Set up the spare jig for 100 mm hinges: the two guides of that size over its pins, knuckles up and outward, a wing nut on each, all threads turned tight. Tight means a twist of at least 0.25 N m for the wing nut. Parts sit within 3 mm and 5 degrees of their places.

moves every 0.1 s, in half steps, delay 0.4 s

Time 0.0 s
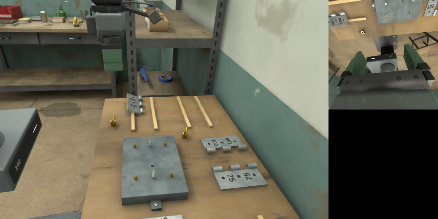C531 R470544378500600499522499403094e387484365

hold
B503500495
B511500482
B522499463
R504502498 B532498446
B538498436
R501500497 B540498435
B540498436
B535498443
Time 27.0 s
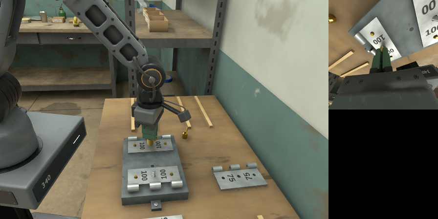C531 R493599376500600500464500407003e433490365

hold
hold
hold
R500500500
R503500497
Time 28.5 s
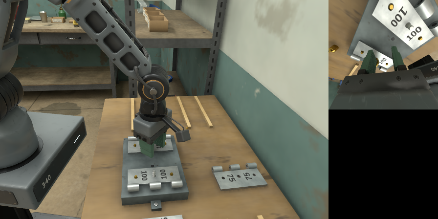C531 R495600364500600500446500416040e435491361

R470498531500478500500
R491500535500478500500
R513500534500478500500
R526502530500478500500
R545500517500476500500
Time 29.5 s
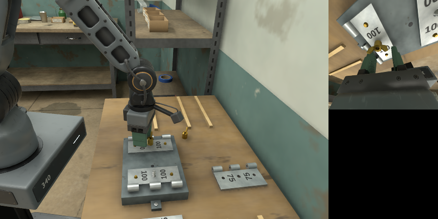C531 R489601375500600499485499401040e431489365

R511500465500478500500
R495500463499478498500
R472500471499478498500
R454500481500478500500
R446500487500478500500
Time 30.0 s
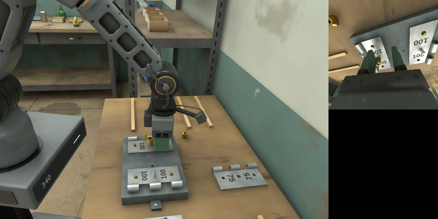C531 R502601370500600500505500400041e440494364

R445500489500478500500
R459500505500478500500
R472500521500478500500
R487500534498478501500
R500500539498478501500
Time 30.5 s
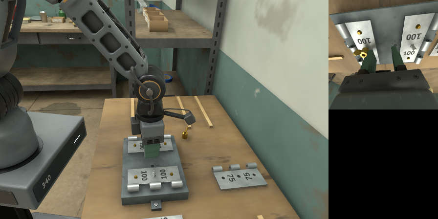C531 R492601364500600500525500403040e434491361

R523500542501476502500
R541500539503478501500
R535500524502486499500
hold
R502500499500500500500
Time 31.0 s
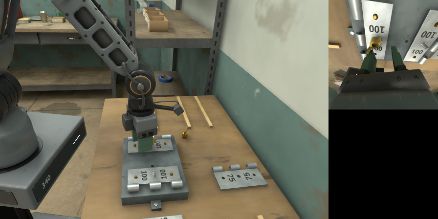C531 R488601371500600499544499410040e430489363

hold
R504500500500500500500
R524500514500492500500
R545502522500482500500
R550504513500478500500
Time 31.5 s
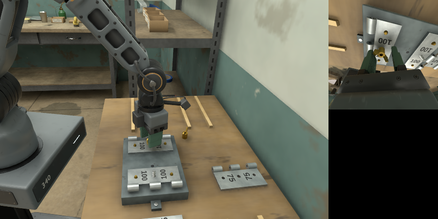C531 R494601375500600500552500414040e435491365

R541502495500478500500
R530500478500478500500
R519500468500478500500
R497500460499478498500
R476500456499478498500
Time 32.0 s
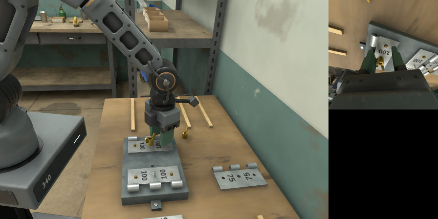C531 R502601377500600500562500421040e440494366

R463500457500476500500
R461500461500476500500
R462500479500478500500
R465500500500478500500
R469500518500478500500
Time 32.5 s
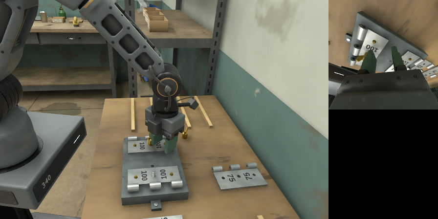C531 R502601368500600500577500436040e441494363

R476500530498476501500
R492500547499476503500
R511500559501478502500
R522500565500478500500
R527500560500478500500
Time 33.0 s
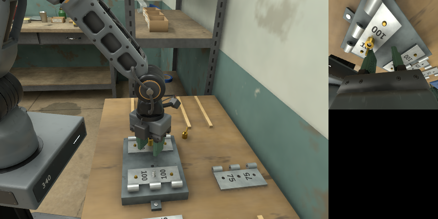C531 R493601367501600500588499453040e435491362

R532500543500478500500
R537500519502478499500
R538500501502478499500
R533500485502478499500
R522500466500478500500
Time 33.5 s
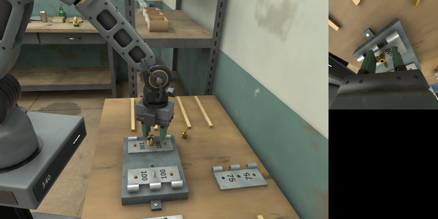C531 R497601381500600499596500472040e437493367

R509500450500478500500
R501500443500478500500
R495500445500476500500
R483500462500476500500
R471500480499478498500
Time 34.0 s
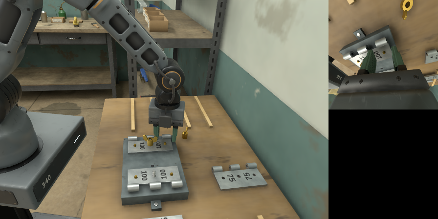C531 R504601378500600500600500492040e442495367

R463500495499478498500
R461500511498478501500
R467500534499478503500
R475500548500476500500
R483494536500472500500
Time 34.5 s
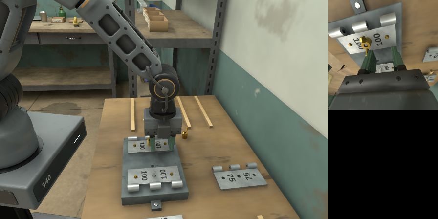C531 R501601368501600500599499513040e440494363

R484488514500468500500
R491490500500478500500
hold
hold
R502500499501500502460
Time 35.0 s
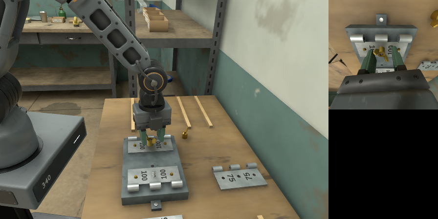C531 R494601376500600499593500536040e435491365

hold
R500500500
hold
hold
hold
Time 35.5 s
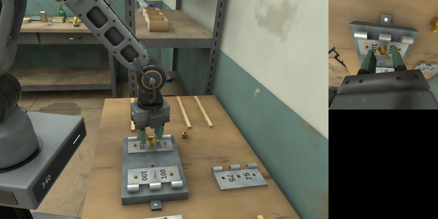C531 R493600376500600500591500542040e434491365

R500500500
hold
R500500500500508500500
R500500500500546500500
R500500500500588500500
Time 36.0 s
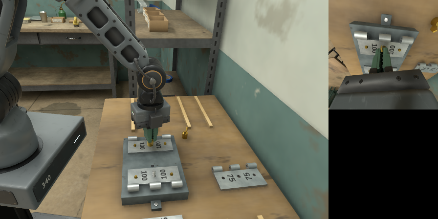C531 R493600376500600500591500542004e434491365

R500500500500608500500
R500500500500612500500
R500500500500614500500
R500500500500610500500
R500500500500596500500
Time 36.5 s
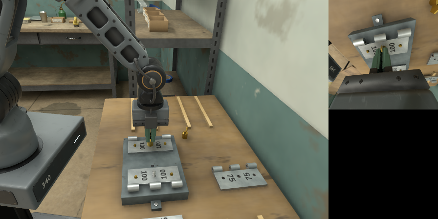C531 R493600376500600500600500501003e434491365

R500500500500574500500
R500500500500544500500
R500500500500520500500
hold
hold
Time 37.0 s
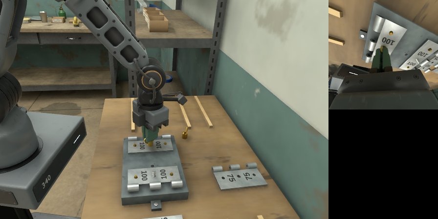C531 R493600376500600500561500421003e434491365

R500500500500506500512
hold
hold
hold
hold
hold
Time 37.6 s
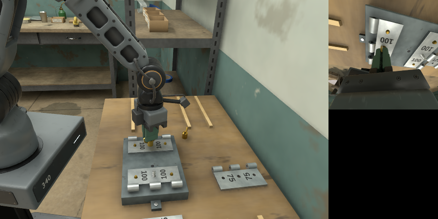C531 R493600376500600500551500414003e434491365

R503472501500498500500
R510448507500494500507
R535456528500476500500
R562482551501458502500
R584504566501446502500
